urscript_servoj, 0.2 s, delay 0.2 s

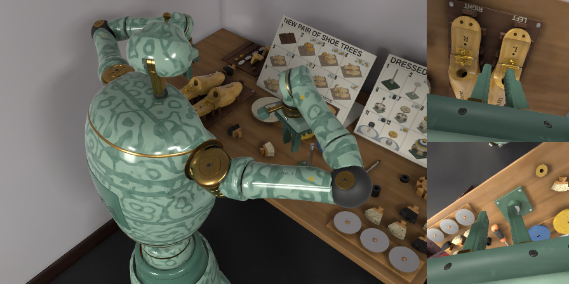R joints 128 64 -88 133 -106 127 -139, 326 -249 1118, 0 0 -100, 21 98 -1, 30. L joints 100 76 -81 129 139 -121 101, 372 326 1021, 0 0 -100, -10 99 0, 21. Torso joints 298. Base. Camera -328 -811 1982, 41 58 -71, 78 -62 -6
servoj([2.2272, 1.1095, -1.5289, 2.3300, -1.8440, 2.2095, -2.4326]) # right
rq_move(186) # right
servoj([1.7538, 1.3337, -1.4081, 2.2549, 2.4222, -2.1132, 1.7578]) # left
rq_move(206) # left
set_torso([0.298])
set_base([0.000, 0.000, 0.0000])

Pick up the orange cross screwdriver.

servoj([2.2273, 1.1111, -1.5286, 2.3311, -1.8442, 2.2089, -2.4327]) # right
servoj([1.7544, 1.3327, -1.4086, 2.2551, 2.4230, -2.1144, 1.7598]) # left
set_base([0.004, -0.001, 0.0166])
